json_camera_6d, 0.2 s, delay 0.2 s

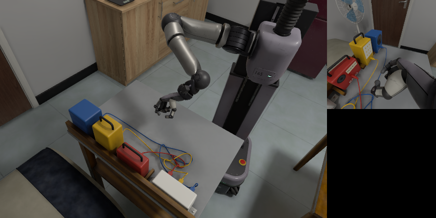R -4 32 842, -31 95 6, -79 -29 53, 13, tips 15 21 91, 14 57 92, 6 37 62, -8 34 55. Base. Camera 788, 7 -68 -73
{"arm": {"position": [-0.004, 0.032, 0.842], "rotation": [-0.523, -0.115, -0.845, -0.794, -0.294, 0.532], "gripper": 0.013, "thumb": [0.015, 0.021, 0.091], "index": [0.014, 0.057, 0.092], "middle": [0.006, 0.037, 0.062], "ring": [-0.008, 0.034, 0.055]}, "base": [0.000, 0.000, 0.000]}

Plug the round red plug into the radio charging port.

{"arm": {"position": [0.030, -0.002, 0.843], "rotation": [-0.414, -0.200, -0.888, -0.805, -0.375, 0.460], "gripper": 0.013, "thumb": [0.015, 0.021, 0.091], "index": [0.014, 0.057, 0.092], "middle": [0.006, 0.037, 0.062], "ring": [-0.008, 0.034, 0.054]}, "base": [0.000, 0.000, 0.000]}
